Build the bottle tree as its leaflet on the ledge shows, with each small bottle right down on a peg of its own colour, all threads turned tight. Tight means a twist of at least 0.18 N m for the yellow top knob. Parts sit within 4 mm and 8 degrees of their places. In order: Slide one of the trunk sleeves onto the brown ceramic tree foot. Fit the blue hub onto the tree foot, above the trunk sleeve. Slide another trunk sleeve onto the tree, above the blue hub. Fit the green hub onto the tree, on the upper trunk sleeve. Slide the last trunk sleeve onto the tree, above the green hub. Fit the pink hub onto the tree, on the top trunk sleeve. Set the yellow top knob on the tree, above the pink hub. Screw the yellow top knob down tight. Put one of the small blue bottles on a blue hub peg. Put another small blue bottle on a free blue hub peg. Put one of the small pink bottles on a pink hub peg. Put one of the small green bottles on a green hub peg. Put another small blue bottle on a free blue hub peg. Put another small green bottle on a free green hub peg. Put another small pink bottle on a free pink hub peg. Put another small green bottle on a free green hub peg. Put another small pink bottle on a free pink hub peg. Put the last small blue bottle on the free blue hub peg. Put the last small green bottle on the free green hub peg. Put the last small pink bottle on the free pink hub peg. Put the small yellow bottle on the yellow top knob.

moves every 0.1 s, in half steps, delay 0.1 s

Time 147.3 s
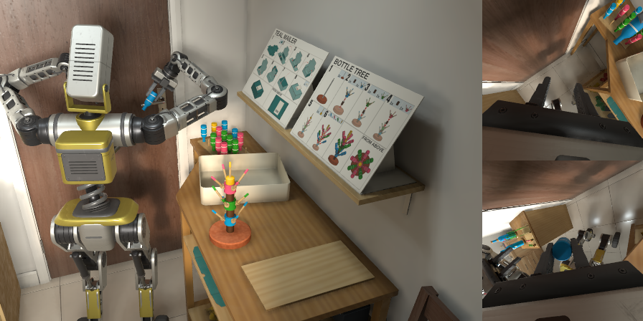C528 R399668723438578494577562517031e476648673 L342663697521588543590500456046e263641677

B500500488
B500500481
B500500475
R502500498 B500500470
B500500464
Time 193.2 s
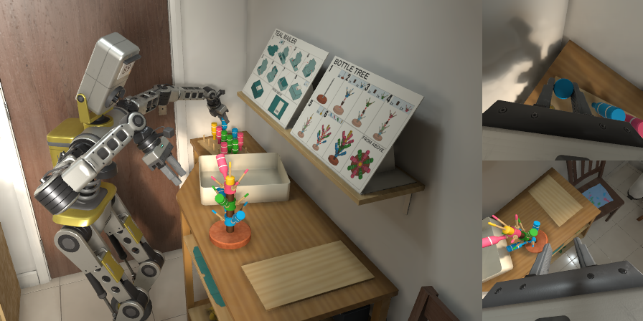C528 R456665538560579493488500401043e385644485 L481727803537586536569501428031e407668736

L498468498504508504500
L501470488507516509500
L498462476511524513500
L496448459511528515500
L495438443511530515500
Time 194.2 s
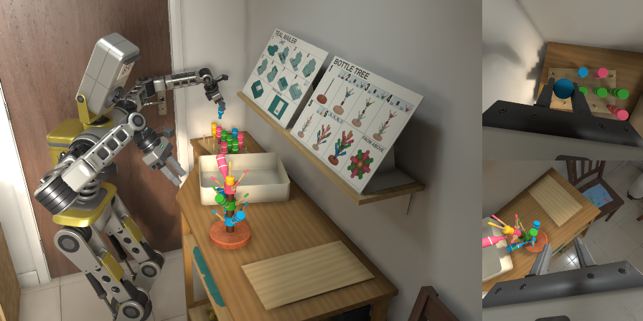C528 R456665538560579493488500401043e386645485 L478698776536587535528525408031e389662740

L493448401503526506500
L493454399503526506500
L492460395503526506500
L492464393503524506500
L492468391501524506500
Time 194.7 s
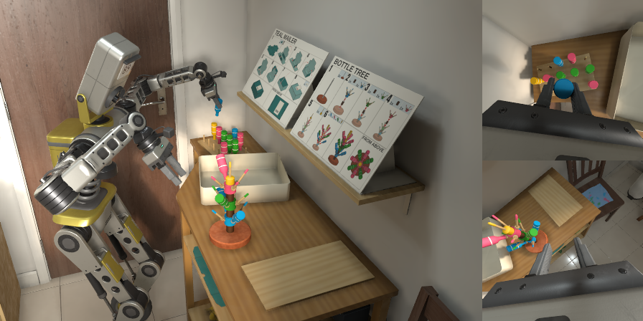C528 R456665538560579493488500401043e385644485 L475686749539587531505531405031e386662740

L492474389502526504500
L492478387502526504500
L493482385502526504500
L493486385500524502500
L491492385500524502500
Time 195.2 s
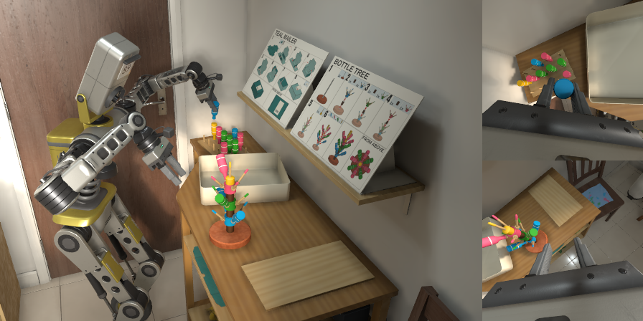C528 R456665538560579493488500401043e385644485 L473680722542587525484534407031e390661740

L490496387502524502500
L490500387502526502500
L491504385500526500500e560494483
L490508387500524500500e564492480
L490512387502524500500e573490475
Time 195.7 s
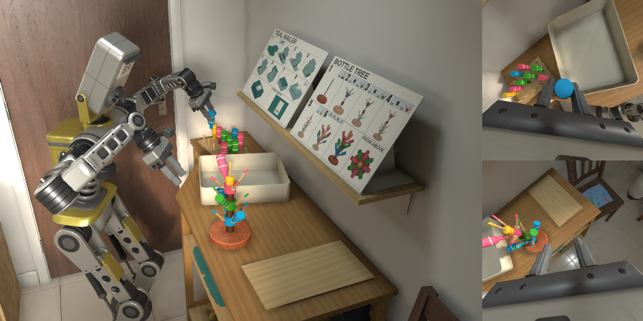C528 R456664538560579493488500401043e385644485 L470680691547587516463536414031e404661737

L492516389502524498500
L492518389502524498500
L490522389502524498500
L490524389500526498500
L492526391500526498500e576496435
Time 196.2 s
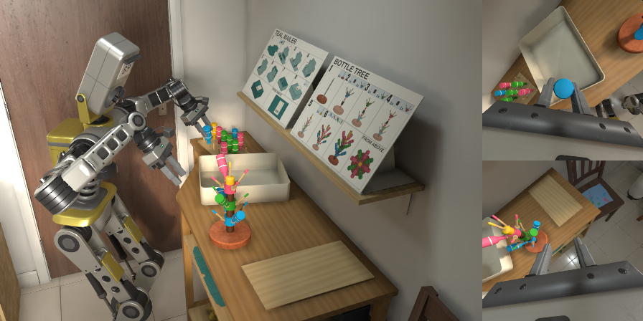C528 R456665538560579493488500401043e385644485 L467685658551586506444539427031e431659723

L492528391502526496500e573488428
L492530391503526494500e565480424
L494532393503526494500e560488419
L494534393503526494500
L494534393503526494500
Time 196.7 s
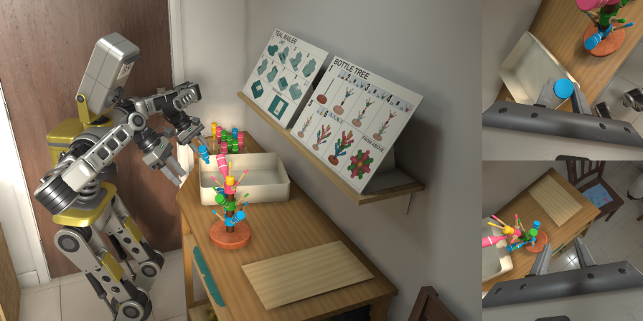C528 R456665538560579493488500401043e385644485 L466693631555584497431543442031e446656706

L496534393503528492500
L496534393503528492500
L496534393505530492500
L498534393507530491500
L500530392507532489500
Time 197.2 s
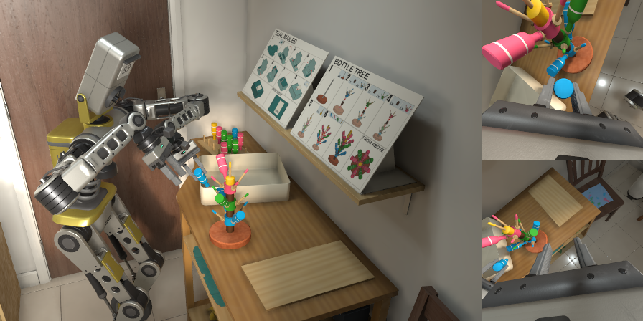C528 R456665538560579493488500401043e385644485 L464703599558580485421551466031e458661675

L502526392507534487500
L505518402507532487500
L506510416507528489500
L506502440505520490500
L505498464503514494500
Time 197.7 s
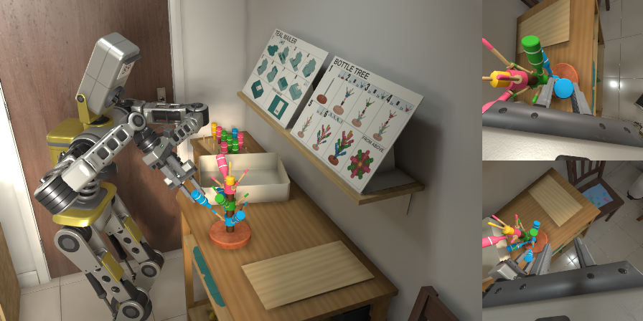C528 R456665538560579493488500401043e385644485 L465708575561575474422561490031e458661656

L503498486
hold
hold
L500500500
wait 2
L506506503500500498500
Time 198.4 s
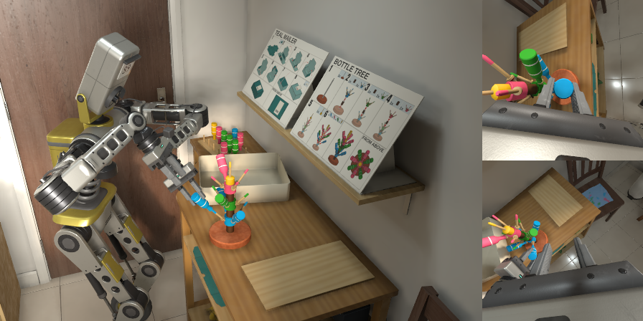C528 R456665538560579493488500401043e385644485 L465708573561574473422562493031e458661655

L514516505
L521526508
L525532512
L529538515e502510520
L533542515
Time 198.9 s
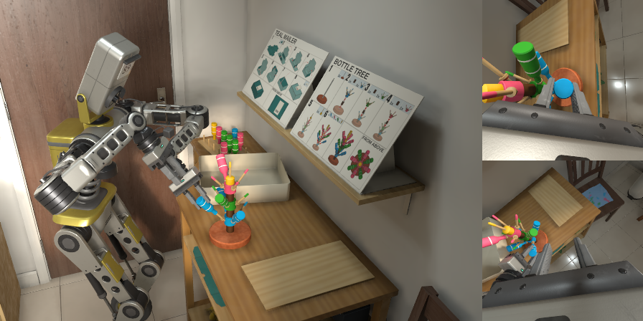C528 R456665538560579493488500401043e385645485 L471715575562574473422562493031e458664659

L527532511
L515522507500500500512
L508510505
hold
hold
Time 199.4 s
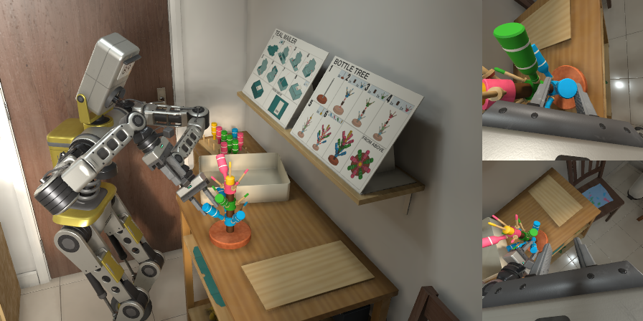C528 R456665538560579493488500401043e385645485 L475720577562574473422563493043e458667661

L498498500
L492490503
L481478506
L471464513
L464456517500500502505
L466462519499498506500
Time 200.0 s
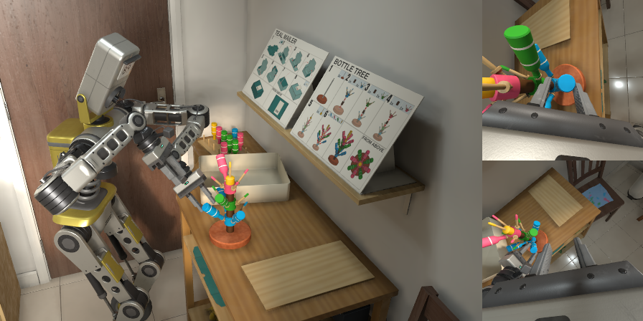C528 R456665538560579493488500401043e385645485 L470714579562574472422563493044e458663663

L472474521501496512500
L472478542504494520500
L466474565504490526500
L466474587503486528500
L470478602504484526500
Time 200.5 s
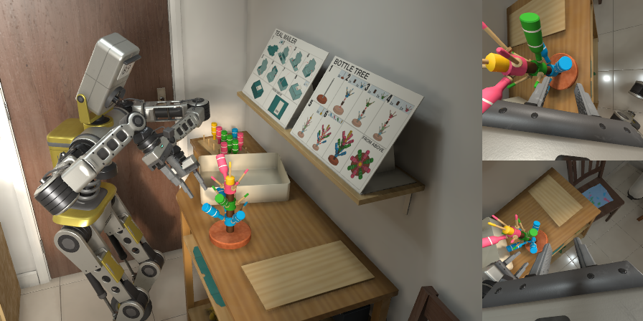C528 R456665538560579493488500401043e385645485 L461707591550583477413549489048e458659674

L478484610504484522500
L483488613504484518500
L489492614504484516500
L496494612504484516500
L499498614505482514500e438496605
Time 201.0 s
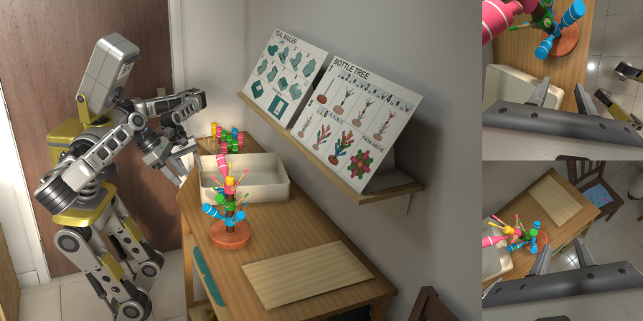C528 R456665538560579493488500401043e385645485 L457703618538591485409534478048e451659696

L503500615505482513500
L508502613503482512500
L512504612503482512500
L514508612503480510500
L516510610503480508500
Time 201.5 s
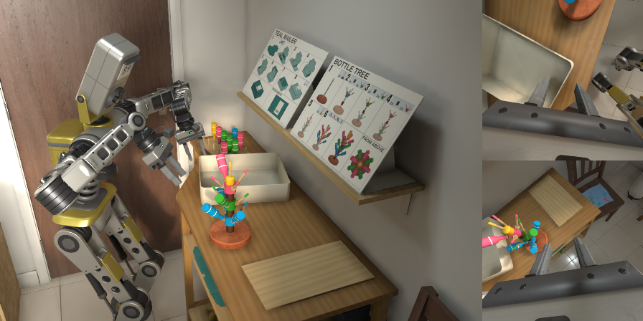C528 R456665538560579493488500401043e385645485 L458703648528596493410523464048e431660723

L518512610503480508500
L522512609503480508500
L524514609503480508500
L524516609503480508500
L524518607501478508500
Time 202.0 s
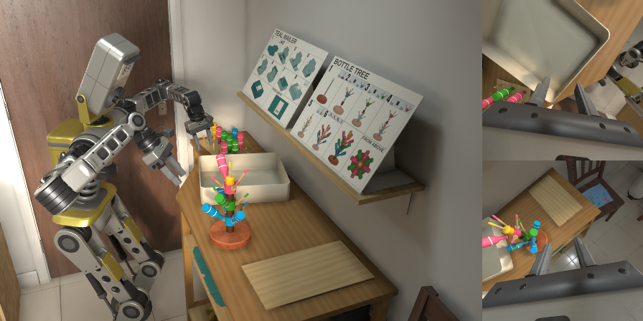C528 R456665538560579493488500401043e385645485 L463706678520598499416517448048e409663736

L526518605501478506500
L526520605501478506500
L526522607501478506500
L526522607501478506500
L526522605501476506500
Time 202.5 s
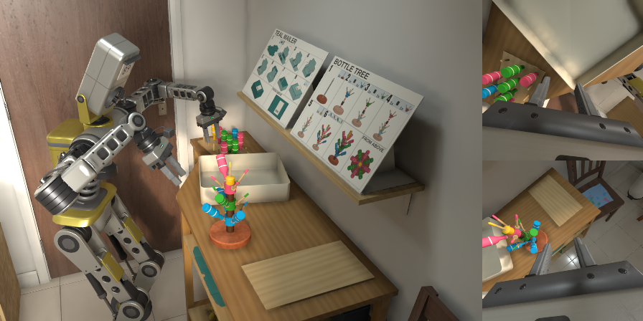C528 R456665538560579493488500401043e385645485 L471712710512599503429511431048e399664739

L525522603499474506500
L525524603499476506500
L522524605500476504500
L520524604500474504500
L518524604497472506500e535500493
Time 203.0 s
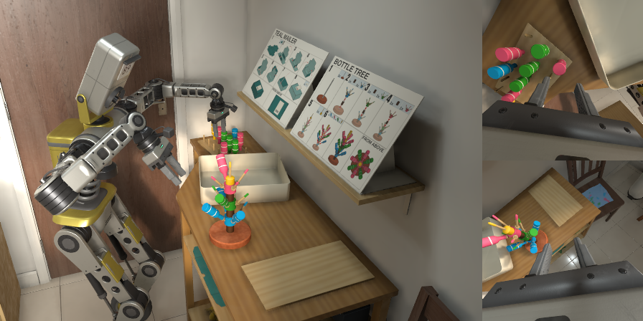C528 R456665538560579493488500401043e385645485 L477718739506600504446507416048e403665738

L517524602497472506500e545500488
L513520598498472504500e548502484
L508518587498474504500
L504512563498482502500
L503508536500490500500
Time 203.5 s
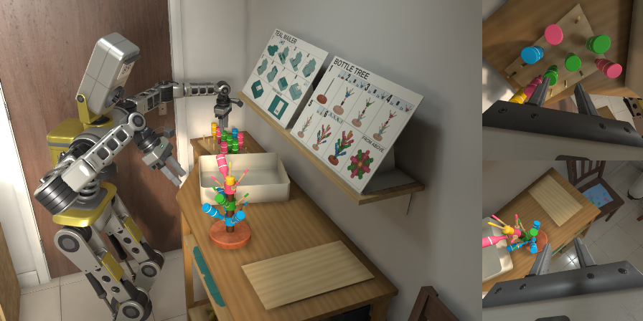C528 R456665538560579493488500401043e385644485 L480724765500600501469501405048e416666733

L503502516500494500500
hold
hold
L502500498
hold
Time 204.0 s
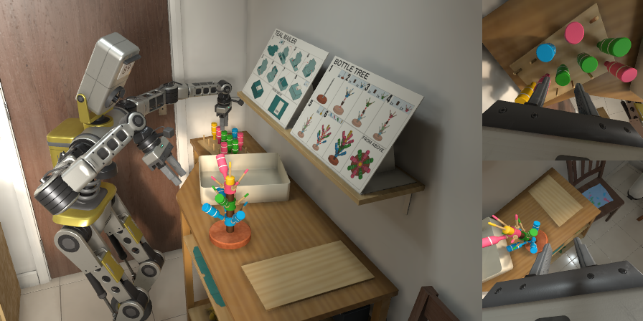C528 R456665538560579493488500401043e385644485 L480725768499600501472500404048e418666732

hold
L500512500
L500524502
L500542502
L502554500
L500548500
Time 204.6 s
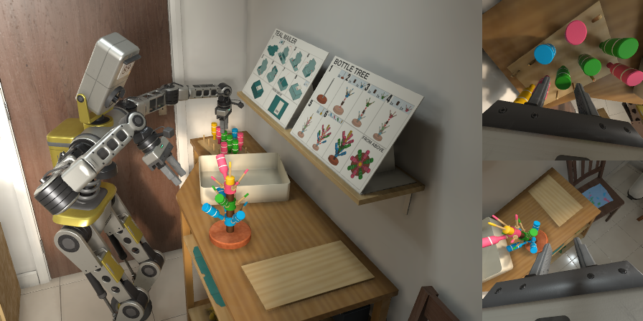C528 R456665538560579493488500401043e385644485 L480732768499600501472500404048e419669731

L500530500
L500514502
hold
hold
L500500498500500498479
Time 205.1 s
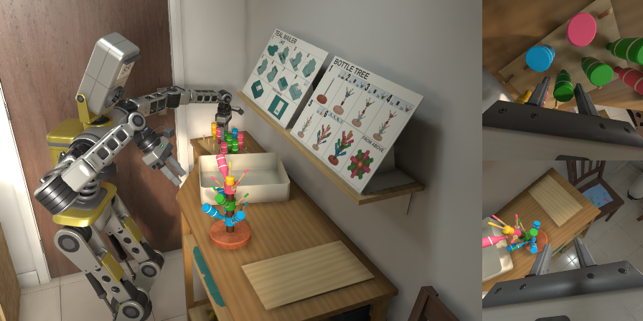C528 R456665538560579493488500401043e385644485 L480738768499600501472501404048e420671730

hold
L500500500500500500500
hold
hold
hold
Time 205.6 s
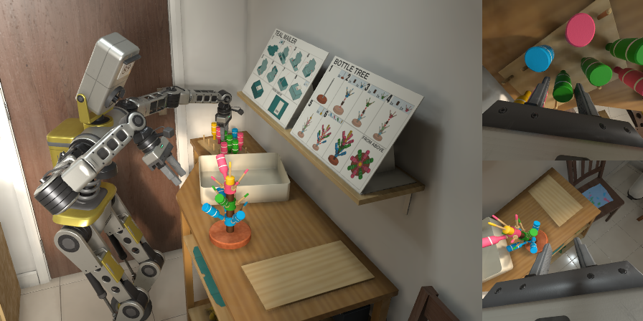C528 R456665538560579493488500401043e385644485 L480738768500600501472501404046e420670731

hold
hold
L500498502500500500493
L500486500500500500504
L500470500
L500448500
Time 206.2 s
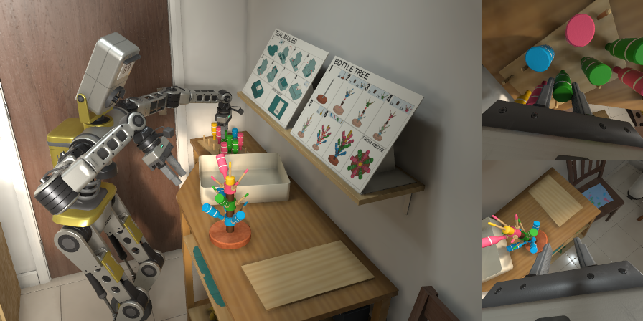C528 R456665538560579493488500401043e385644485 L480736768500600501472501404032e419669731

L500432498
L497426486500498496500
L495428469501496490500
L492422451499496490500
L492418435499498490500
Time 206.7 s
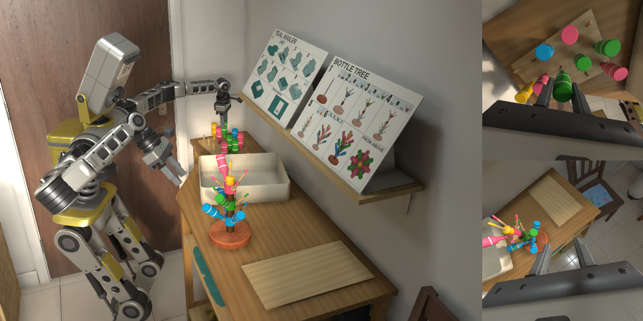C528 R456665538560579493488500401043e385644485 L480717764505600502474503403032e409664736

L491418427499498490500
L487420420497498492500
L488424417497498492500
L488430413497500492500
L486436408497500492500
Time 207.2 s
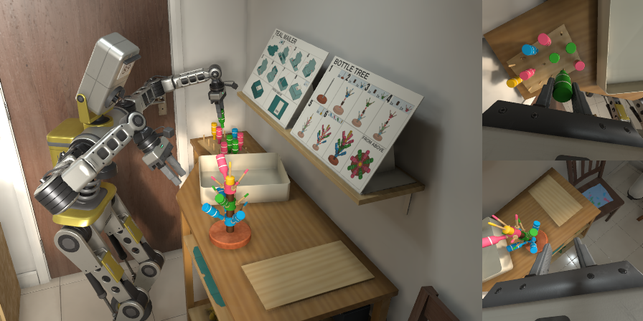C528 R456665538560579493488500401043e385644485 L477697746513599501476504403032e400662738

L487440404497500492500
L489444403497500492500
L489450399497502492500
L488458394497502492500
L488466392495502491500
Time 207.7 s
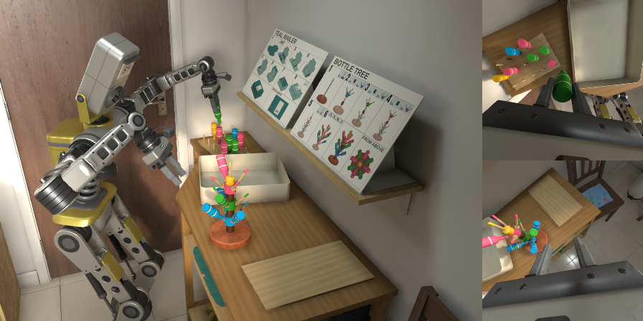C528 R456665538560579493488500401043e385644485 L473680717523597500477505403032e401661738

L488474390495502491500
L488482386495502489500e531486489
L488492386497502490500e531482489
L488500386495504489500e540486486
L490508389495504489500e548490480
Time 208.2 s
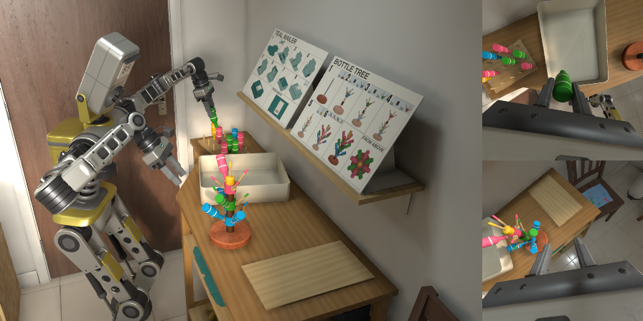C528 R456665538560579493488500401043e385644485 L469675687532595497476505403032e410657735

L492516389495502489500e552486477
L494522389495502489500
L492526391495504489500
L494532393495504489500
L494534393495504487500
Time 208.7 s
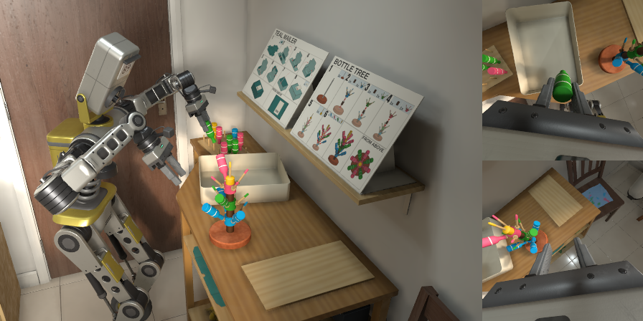C528 R456665538560579493488500401043e385644485 L467680660540591492473504404032e423654729

L494536393495506487500
L496534393493506487500e571494426
L496532391493504487500e570492420
L496528391493506487500
L496520389493506487500
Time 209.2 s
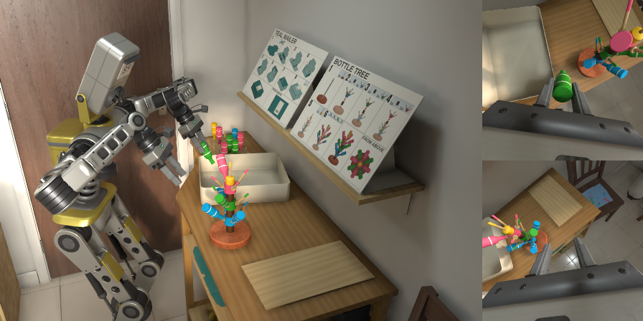C528 R456665538560579493488500401043e386645485 L466690628551585486469502405032e446653705

L496512389493506487500
L496500395493506487500
L497492407495504489500
L498490434495504491500
L500490460
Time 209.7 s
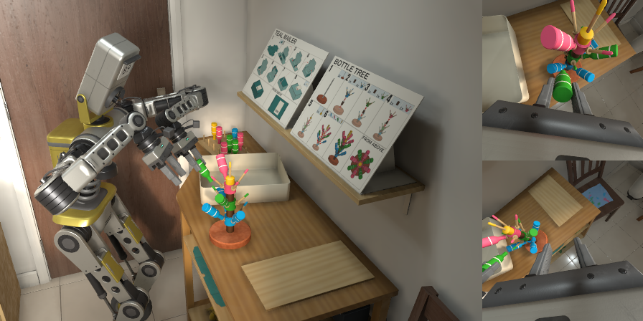C528 R456665538560579493488500401043e386645485 L465691600559578479465501406032e456652680

L500494482498502498500
hold
hold
hold
hold
L508506499
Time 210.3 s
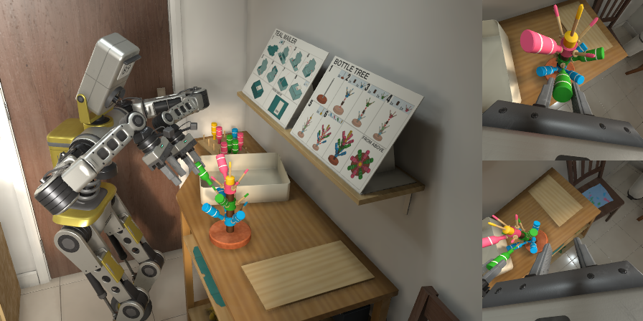C528 R456665538560579493488500401043e385645485 L465690597560577477464500407032e456652677

L514514497
L521524494500500502500
L527532490
L533540489e502518496
L533542489e502514496
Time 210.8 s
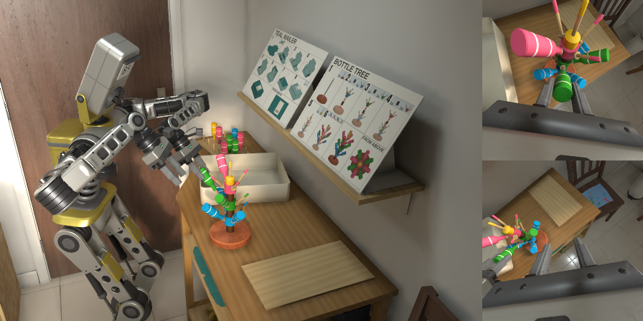C528 R456665538560579493488500401043e385645485 L470696595559577477463500407032e457655678

L527534492e502516496
L516522496500500498510
L508510499
hold
hold
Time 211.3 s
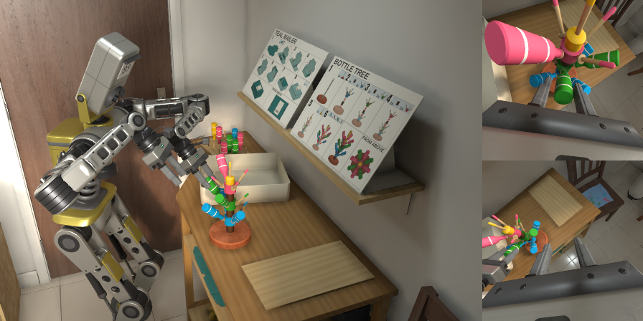C528 R456665538560579493488500401043e385644485 L475703593559577477463500407042e457659677

L498498500
L494490503
L483478506
L471462511
L462450517500500500505
L470450525500500502500
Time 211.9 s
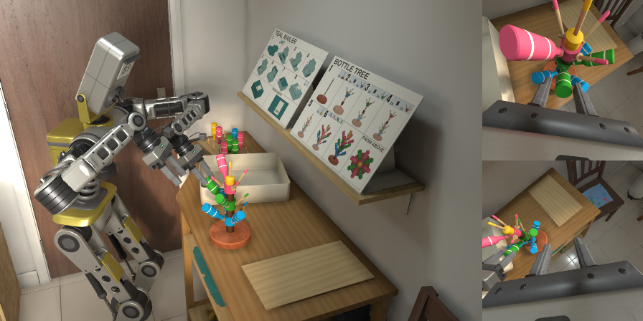C528 R456665538560579493488500401043e385644485 L470697595560577476463500407043e457655678

L482458539500498504500
L498462564500494504500
L510464587500488502500
L517472602500484502500
L520480606502482502500e457498592
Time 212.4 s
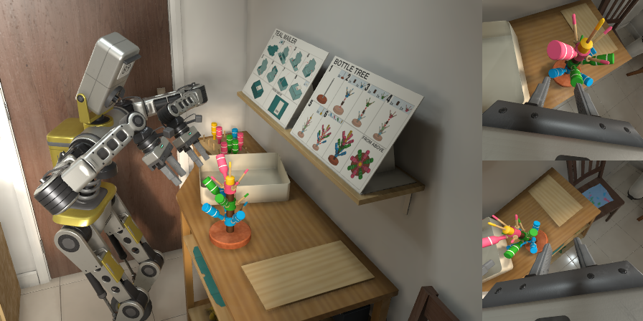C528 R456665538560579493488500401043e385644485 L468685612559578480469499405047e451651696

L522488609502478500500e451502590
L522496609502476500500e446506585
L522504610502476500500
L522508610502476500500
L520514610502474498500
